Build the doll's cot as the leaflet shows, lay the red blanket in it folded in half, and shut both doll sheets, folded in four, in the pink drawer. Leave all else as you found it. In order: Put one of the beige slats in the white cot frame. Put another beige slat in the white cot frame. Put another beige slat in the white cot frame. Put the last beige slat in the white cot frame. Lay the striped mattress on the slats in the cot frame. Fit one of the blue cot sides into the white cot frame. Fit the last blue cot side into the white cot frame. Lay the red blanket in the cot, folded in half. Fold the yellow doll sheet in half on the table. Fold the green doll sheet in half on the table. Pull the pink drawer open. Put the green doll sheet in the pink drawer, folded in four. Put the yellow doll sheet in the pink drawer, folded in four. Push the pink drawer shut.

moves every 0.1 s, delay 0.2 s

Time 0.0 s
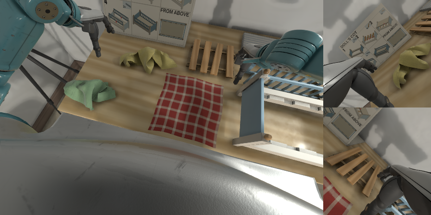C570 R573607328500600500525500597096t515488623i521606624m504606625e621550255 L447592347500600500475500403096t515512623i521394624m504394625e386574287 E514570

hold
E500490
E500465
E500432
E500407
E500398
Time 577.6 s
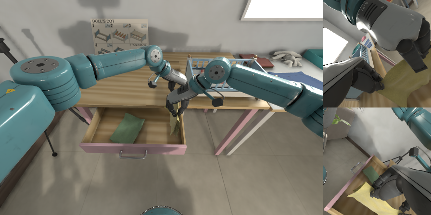C549 R514604332500600500401500511000t514537626i522550626m503553626e597560292 L517604361502599514401503490000t515463625i521449626m507450626e441547306 E500549

R501509500 L501509500
hold
L499500500
hold
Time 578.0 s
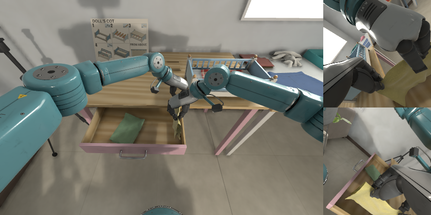C549 R515610332500600500401500511000t514537626i522550626m503553626e598562291 L519610360502599514400503491000t515463625i521449626m507450626e443550305 E500549

hold
hold
R500500500
hold
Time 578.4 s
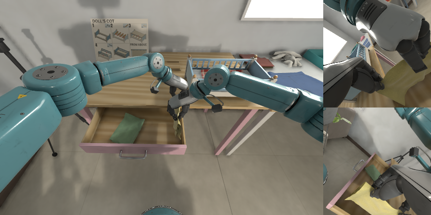C549 R515610332500600500401500511000t514537626i522550626m503553626e598562291 L518610360502599514400503491000t515463625i521449626m507450626e443550305 E500549

hold
hold
hold
hold
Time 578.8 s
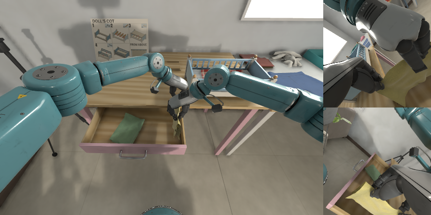C549 R515610332500600500401500511000t514537626i522550626m503553626e598562291 L518610360502599514400503491000t515463625i521449626m507450626e443550305 E500549

hold
hold
hold
hold
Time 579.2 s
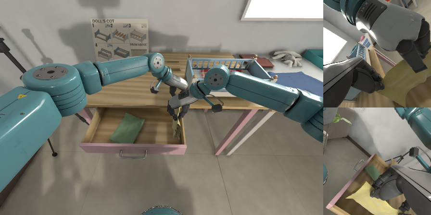C549 R515610332500600500401500511000t514537626i522550626m503553626e598562291 L518610360502599514400503491000t515463625i521449626m507450626e443550305 E500549

hold
hold
hold
hold
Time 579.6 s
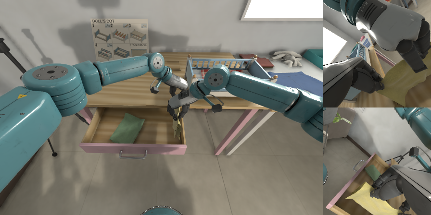C549 R515610332500600500401500511000t514537626i522550626m503553626e598562291 L518610360502599514400503491000t515463625i521449626m507450626e443550305 E500549

hold
hold
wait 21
R500510500 L501510500
R500519500 L501519500
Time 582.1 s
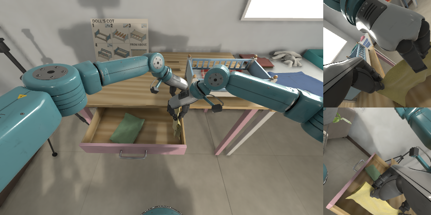C549 R515610332500600500401500511000t514537626i522550626m503553626e598562291 L518610360502599514400503491000t515463625i521449626m507450626e443550305 E500549

R500524500500501500500 L501524500
R500522500 L500523500e506511498
R501522499 L500523500e507511498
R501522500 L500523500
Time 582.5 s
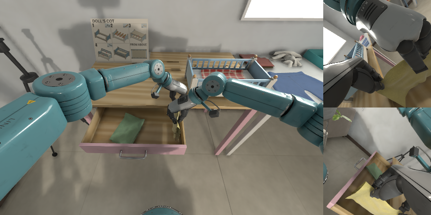C549 R515617332500600500401500512000t514537626i522550626m503553626e597565290 L519617360502599514400503491000t515463625i521449626m507450626e445554305 E500549

R500523500 L499523500
R498521500 L498521500
R495517500 L495516500
R493512500 L492512500
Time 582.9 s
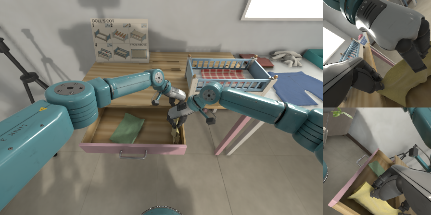C549 R515625332500600500401500512000t514537626i522550626m503553626e596570289 L518626360502599514400503491000t515463625i521449626m507450626e447559303 E500549

R489508500 L488508500
R486506500501499500500e489501506 L486506500500499500500
R484505500 L484505501
R484505500 L483505500
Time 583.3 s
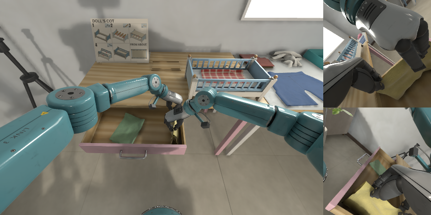C549 R512632332500600500401500511000t514537626i522550626m503553626e593573289 L514632360502599514400503491000t515463625i521449626m507450626e446563303 E500549

R484505500 L483504500
R484504500500499500500 L483504500500499500500
R484505500 L483505500
R484506500 L483506500
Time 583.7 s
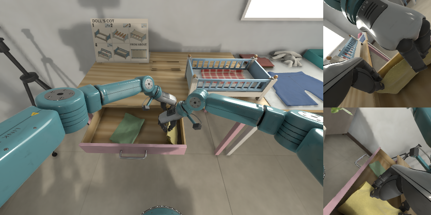C549 R505634332500600500401500510000t514537626i522550626m503553626e588574292 L507633360502599514401503490000t515463625i521449626m507450626e439564303 E500549

R484507500500499500500 L484507500499499500500
R485507500 L484507500
R485507500 L485507500
R485507500 L484507500500499500500
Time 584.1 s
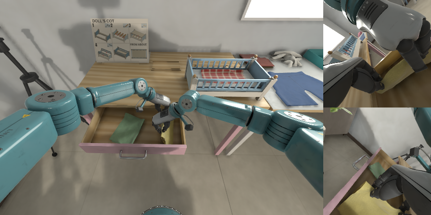C549 R499636332500600500400500509000t515537626i522550626m503553626e582575293 L501636361501599514401503488000t515463625i521449626m507450626e434565302 E500549

R485508500500499500500 L485508500
R485508500 L484508500
R485509500 L485509500
R486510500 L486510500500499500500
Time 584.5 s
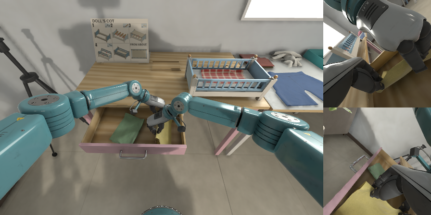C549 R492639332500600500400500508000t515537626i522550626m503553626e575577294 L494639361501599514401503487000t515463625i521449626m507450626e429567301 E500549

R487510500500499500500 L486511500
R487510500 L486510501
R487511500 L486511500500499500500
R487511500501499500500 L487511500
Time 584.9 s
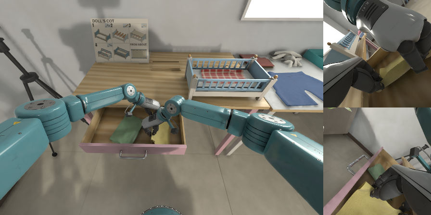C549 R486643332500600500400500507000t515537626i522550626m503553626e569579295 L489643361501599514401503486000t515463625i521449626m507450626e426570300 E500549

R489510500 L488510500
R490510500 L490511500
R491510500 L491511500
R491510500 L492510500
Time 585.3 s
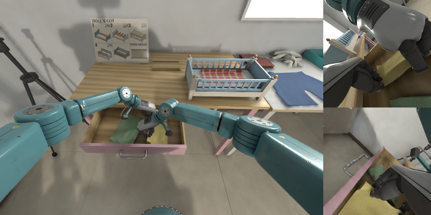C549 R481648332500600500400500506000t515537626i522550626m503553626e562582294 L482648361501599513401503485000t515463625i521449626m507450626e424572298 E500549

R492511500 L491511500
R492510500 L492511500
R495506500 L495506500
hold
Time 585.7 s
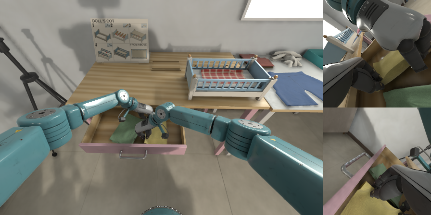C549 R477653332500600500400500506000t515537626i522551626m503553626e557583293 L479653361501599513401503486000t515463625i521449626m507450626e424575297 E500549

hold
L500500500
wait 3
L500500501
hold
hold
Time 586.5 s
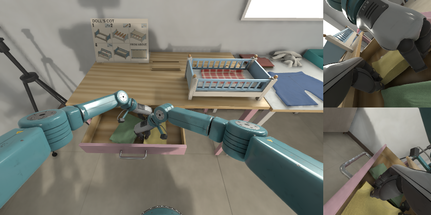C549 R476654332500600500400500506000t515537626i522551626m503553626e555584292 L478654361501599514401503486000t515463625i521449626m507450626e424576296 E500549

hold
hold
hold
hold
hold
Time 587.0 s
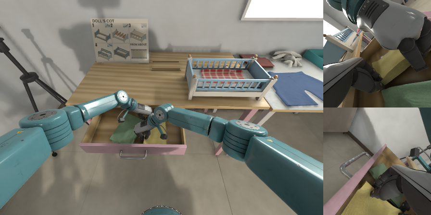C549 R476654332500600500400500506000t515537626i522550626m503553626e555584292 L478654361501599514401503486000t515463625i521449626m507450626e425576296 E500549

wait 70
Rt504532486i497483492m502490495 Lt505462481i497524487m498511493
Rt502517493i498495497m502499497 Lt502478491i499510495m498502497
Rt501496498i499514501m501512499 Lt501502498i500488501m498487500
Rt501485499i500518501m501513499 Lt500515499i499485499m499483500
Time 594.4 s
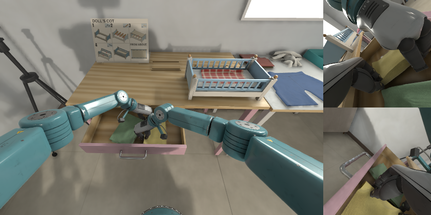C549 R476654332500600500400500506000t515537626i522551626m503553626e555584292 L478654361501599514401503486000t515463625i521450626m506450626e425576296 E500549

Rt501481500i500520500m500517500 Lt500518499i499479499m499484499
Rt500486500i500512499m500510500 Lt499515500i499485499m500488500
Rt500495500i500505499 Lt500505500i500493500m500494500
hold
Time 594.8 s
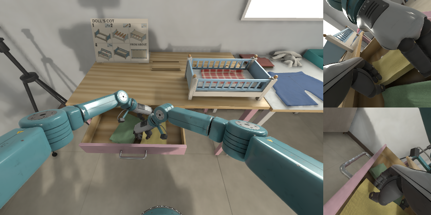C549 R476654332500600500400500506025t515527624i521567626m504566625e555584292 L478654361501599514401503486023t515473624i521436625m504434625e425576296 E500549

Ri500499500
hold
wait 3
R495498500 L495498500
R490497500e490495502 L490497500
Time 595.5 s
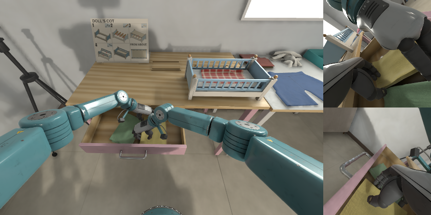C549 R476654332500600500400500506034t515522624i521571625m504572625e555584292 L478654361501599514401503486034t515478624i521429625m504428625e425576296 E500549

R487495500e487494502 L487495500
R487494500e488495502 L487495500
R487492500 L487492500
R487489500 L487489500
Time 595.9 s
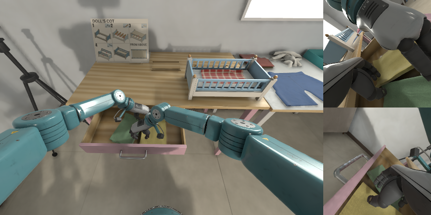C549 R472652332500600500400500506034t515522624i521571625m504572625e552583293 L474652361501599514401503486034t515478624i521429625m504428625e422576296 E500549

R487484500 L487484500
R488480500 L488480500
R492475500 L489475500e480482500
R497471499499500500500 L489471498500500500500e478479500
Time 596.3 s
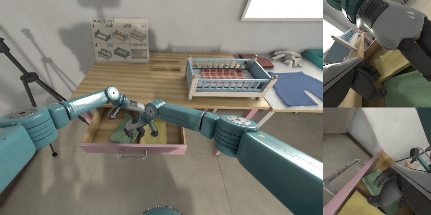C549 R467647332500600501400500506034t515522624i521571625m504572625e548580294 L468647361501599514401503485034t515478624i521429625m504428625e416573295 E500549

R508468499 L485467495
R518466497 L480466492
R524466496 L477466490
R526466496e535483507 L477467489
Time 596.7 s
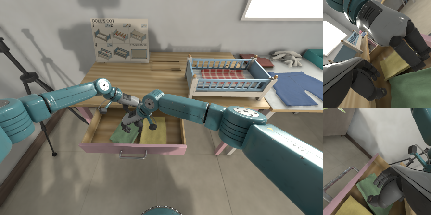C549 R468634331500600500400500506034t515522624i521571625m504572625e551575297 L463634360501599514401503485034t515478624i521429625m504428625e406565295 E500549

R535472498500503500500e541484504 L476477487
R544478499499507500500 L476487485
R548481500499509500500 L477493483
R549481500499509500500 L479494481
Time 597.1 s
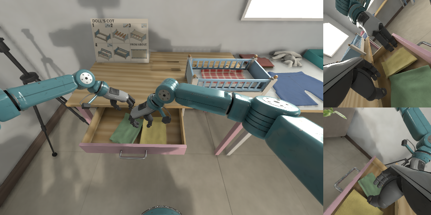C549 R481621330500600501400500509034t515522624i521571625m504572625e567569300 L452623355501599514401503485034t515478624i521429625m504428625e394558289 E500549

R549484500500510500500 L483496479500500500500e480492482
R550486499500511500500 L488497478501500500500
R551489498499513500500 L493499477503499500500
R551492497499514499500e543490477 L496501476503499500500
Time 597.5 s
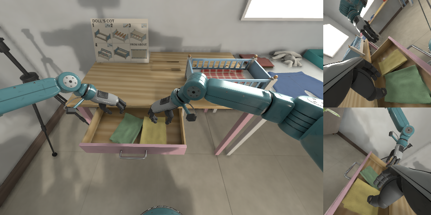C549 R499614330500600501402500522034t515522624i521571625m504572625e587565296 L445620348501599515401503485034t515478624i521429625m504428625e384555282 E500549

R551493497499514499500e541488474 L498501475503500500500
R552493498499514500500 L499501474503500500500
R552492498500514500500 L500502474503499500500
R551493497500515500500 L501502474503499500500
